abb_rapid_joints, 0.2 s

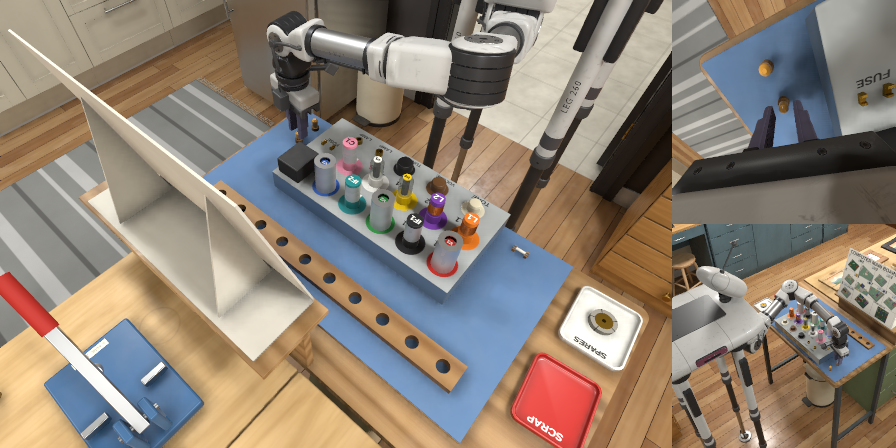R joints -20 107 95 113 76 79 -80, 611 -266 911, 0 0 -100, 17 98 0, 26. Torso joints 613. Base. Camera 1123 299 1572, -45 -39 -80, -66 75 0
MoveAbsJ [-20.5,107.2,95.4,112.6,76.1,78.8,-79.9], vmax, fine, tool0;
g_MoveTo 26.1;
Set_torso [612.7];
Set_base [0.0,0.0,0.0];

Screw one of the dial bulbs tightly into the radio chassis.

MoveAbsJ [-20.2,106.3,96.9,112.8,77.6,77.7,-80.3], vmax, fine, tool0;
Set_base [-0.1,-0.2,0.0];
